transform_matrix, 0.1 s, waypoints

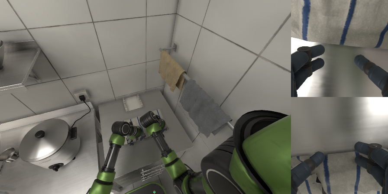R 423 -230 321, 0 0 -100, 0 100 0, 45, tips 0 -32 146, 12 31 146, -12 31 147. L 423 -77 321, 0 0 -100, 0 -100 0, 45, tips 0 32 145, 12 -30 146, -12 -31 147. Base. Head -20 48. Camera 106 -27 1115, 63 -23 -74, -34 -94 0
right matrix: -1.000 0.004 -0.005 0.423 0.004 1.000 0.000 -0.230 0.005 0.000 -1.000 0.321; gripper: 0.045; thumb: 0.000 -0.032 0.146; index: 0.012 0.031 0.146; middle: -0.012 0.031 0.147
left matrix: 1.000 -0.001 -0.002 0.423 -0.001 -1.000 -0.002 -0.077 -0.002 0.002 -1.000 0.321; gripper: 0.045; thumb: 0.000 0.032 0.145; index: 0.012 -0.030 0.146; middle: -0.012 -0.031 0.147
base: 0.000 0.000 0.000
head: -0.347 0.838

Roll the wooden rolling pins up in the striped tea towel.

right matrix: -1.000 0.004 -0.019 0.438 0.004 1.000 0.003 -0.231 0.019 0.003 -1.000 0.323; thumb: 0.000 -0.031 0.146; index: 0.012 0.030 0.146
left matrix: 1.000 -0.002 -0.015 0.439 -0.002 -1.000 0.002 -0.077 -0.015 -0.002 -1.000 0.323; thumb: 0.000 0.031 0.145; index: 0.012 -0.030 0.147; middle: -0.012 -0.030 0.147
head: -0.351 0.837
